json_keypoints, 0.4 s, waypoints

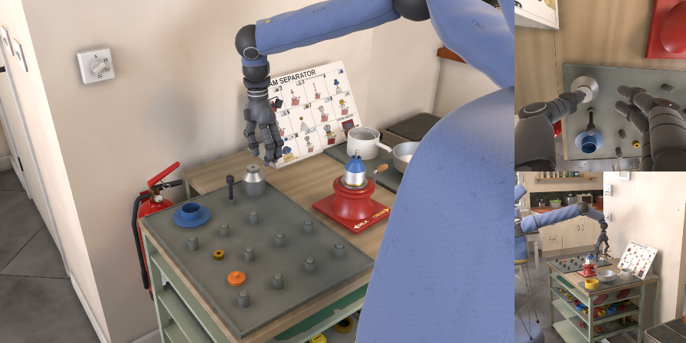R 900 16 148, -9 -2 -100, -98 -20 9, 53, tips 0 -39 177, 15 37 178, -15 37 178. Base. Camera -289 521 849, 80 -33 -51, -39 -92 -3
{"arm": {"points": [910.9, 18.4, 267.5, 936.0, 23.8, 144.7, 864.4, 9.0, 151.4], "thumb": [0.0, -38.6, 176.9], "index": [15.2, 37.4, 178.2], "middle": [-15.2, 37.5, 178.2]}, "base": [0.0, 0.0, 0.000]}

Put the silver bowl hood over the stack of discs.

{"arm": {"points": [935.8, 43.9, 251.5, 961.4, 48.9, 128.8, 889.8, 34.1, 135.2], "index": [15.2, 37.5, 178.1], "middle": [-15.2, 37.6, 178.2]}}
